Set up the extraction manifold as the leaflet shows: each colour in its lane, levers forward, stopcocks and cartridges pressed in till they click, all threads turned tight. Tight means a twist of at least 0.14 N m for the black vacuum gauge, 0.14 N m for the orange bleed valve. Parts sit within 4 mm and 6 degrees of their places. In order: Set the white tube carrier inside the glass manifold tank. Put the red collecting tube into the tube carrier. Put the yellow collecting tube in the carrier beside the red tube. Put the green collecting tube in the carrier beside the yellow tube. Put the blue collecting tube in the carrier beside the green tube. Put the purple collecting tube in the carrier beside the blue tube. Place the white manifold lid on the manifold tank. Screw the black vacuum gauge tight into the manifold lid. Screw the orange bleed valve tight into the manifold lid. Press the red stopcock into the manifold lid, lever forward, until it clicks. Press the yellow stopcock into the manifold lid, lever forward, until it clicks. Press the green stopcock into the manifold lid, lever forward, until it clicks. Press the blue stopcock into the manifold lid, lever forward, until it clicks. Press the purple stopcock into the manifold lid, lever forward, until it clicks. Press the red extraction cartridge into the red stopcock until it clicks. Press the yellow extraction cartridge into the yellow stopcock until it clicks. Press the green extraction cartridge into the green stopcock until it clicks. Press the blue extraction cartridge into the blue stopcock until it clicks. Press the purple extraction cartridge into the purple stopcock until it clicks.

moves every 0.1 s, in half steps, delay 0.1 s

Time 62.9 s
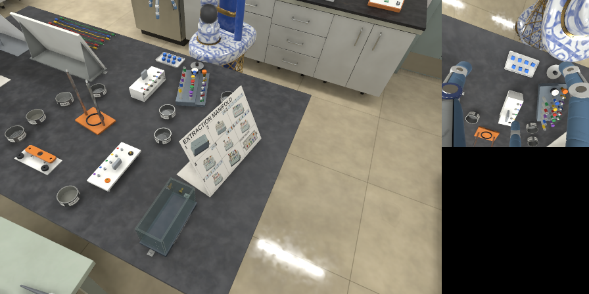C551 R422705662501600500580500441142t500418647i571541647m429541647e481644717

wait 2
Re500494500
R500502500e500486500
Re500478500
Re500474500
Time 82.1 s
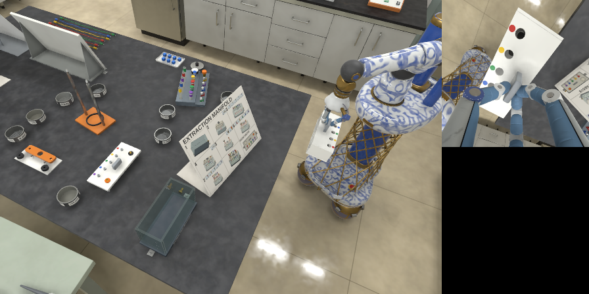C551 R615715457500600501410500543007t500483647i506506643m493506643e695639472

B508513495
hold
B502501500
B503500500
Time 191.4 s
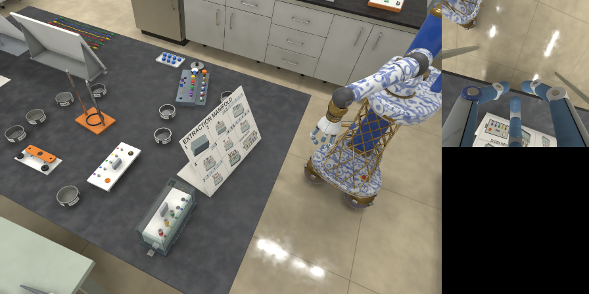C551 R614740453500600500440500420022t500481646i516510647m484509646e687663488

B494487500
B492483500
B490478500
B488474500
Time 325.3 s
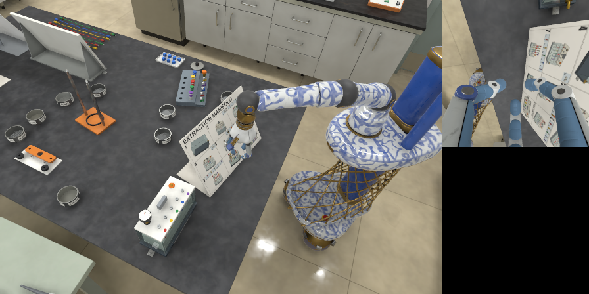C551 R531723429500600500454500589035t500474647i522513647m478513646e615660447

R500500500 B440472502
B442473502
B445474502
B448476502
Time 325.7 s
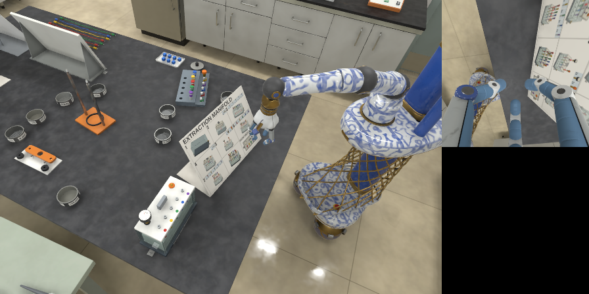C551 R553723447500600500454500589035t500474647i522513647m478513646e636660465

B451478502
B455479502
B459481501
B463483501
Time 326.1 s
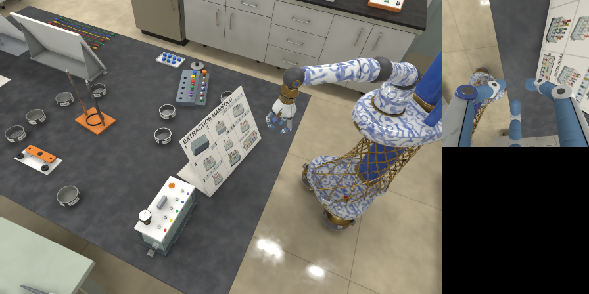C551 R571723461500600500453500588035t500474647i522513647m478513646e652660478

B468485501
B473487501
B477489501
B482491501
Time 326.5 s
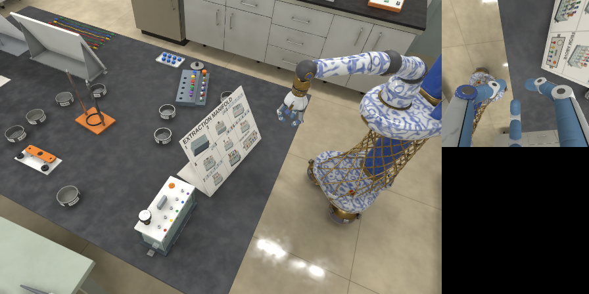C551 R582723470500600500453500588035t500474647i522513647m478513646e663660487

B487494500
B492497500
hold
B499496500
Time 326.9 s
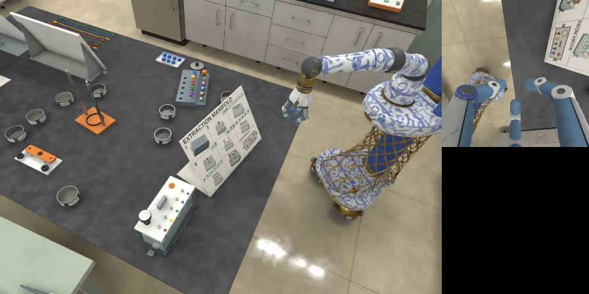C551 R586723473500600500453500588035t500474647i522513647m478513646e666660490

B499490500
B499483500
B498477501
B498472501
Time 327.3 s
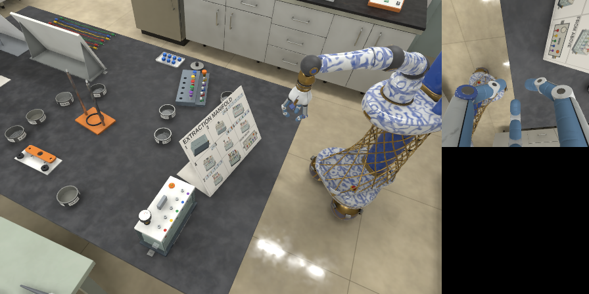C551 R585723478500600500453500588035t500474647i522513647m478513646e665660497

B497466501
B496460501
B495456501
B495452501
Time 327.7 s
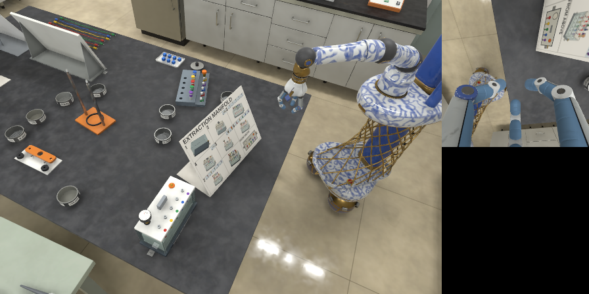C551 R582723493500600500453500588035t500474647i522513647m478513646e662660513

B495448501
B495444501
B494442501
B494441501
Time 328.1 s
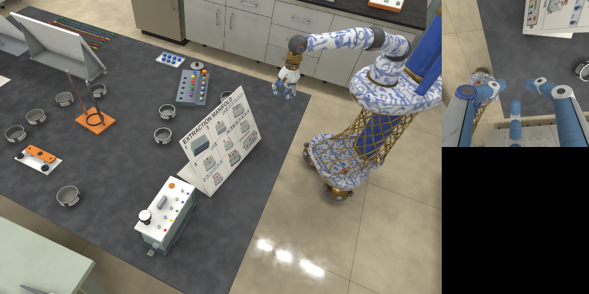C551 R578723515500600500452500588035t500474647i522513647m478513646e657660536

B494439501
B494439501
B494439501
B494440501
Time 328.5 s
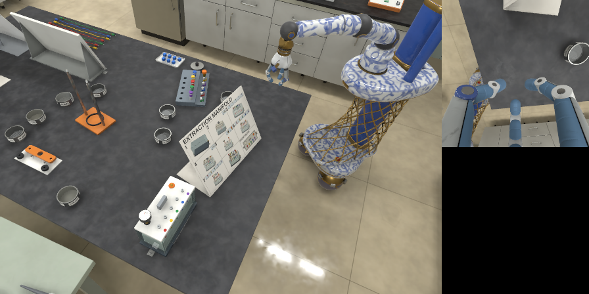C551 R573723541500600500452500588035t500474647i522513647m478513646e652660561

B494442502
B494444501
B495447501
B495451501
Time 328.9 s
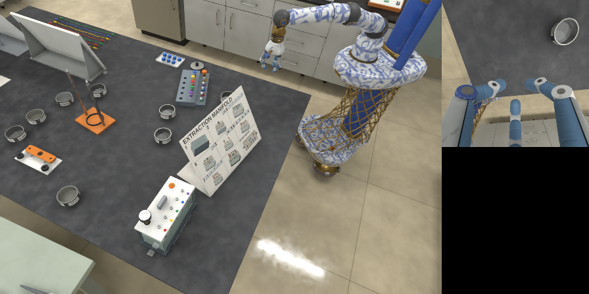C551 R568723565500600500452500588035t500474647i522513647m478513646e647660585

B496455501
B496460501
B496465501
B497470501
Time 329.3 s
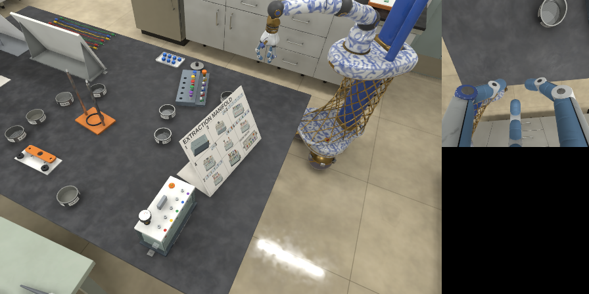C551 R564723582500600500452500587035t500474647i522513647m478513646e644660602

B498476500
B498482500
B499489500
hold
